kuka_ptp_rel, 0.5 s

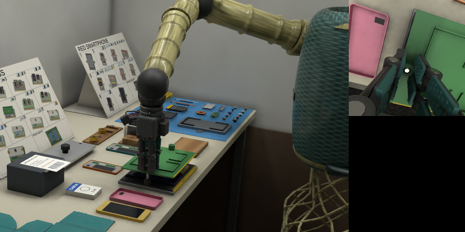R joints 108 -12 67 84 113 67 -81, 607 362 878, 0 0 -100, -21 -98 0, 15. Torso joints 594. Base. Camera 372 1862 1494, 11 -95 -30, -99 -13 7

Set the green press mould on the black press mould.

PTP_REL {A1 -0.78, A2 -0.58, A3 -1.39, A4 -0.30, A5 -0.30, A6 -1.38, A7 -0.01}
GRIP(0.4)
